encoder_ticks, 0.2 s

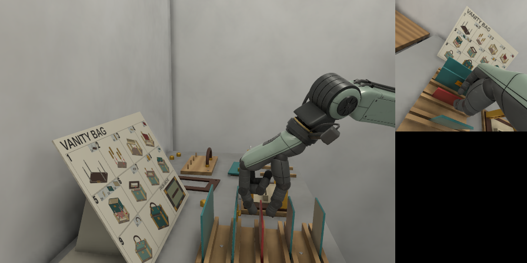R joints -34 34 66 -25 -72 43, 706 341 104, 0 0 -100, 99 -12 0, 6, tips 20 38 149, 21 73 150, 8 52 90, -13 48 80. Torso joints 728. Base. Camera 724 942 373, 18 -97 -18, -98 -19 -1
1662,2439,2800,1768,1226,2534,6,20,38,149,21,73,150,8,52,90,-13,48,80,728,0,0,2048

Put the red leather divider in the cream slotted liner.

1662,2436,2780,1765,1246,2544,6,20,38,148,21,74,150,8,53,90,-13,48,80,728,0,0,2048
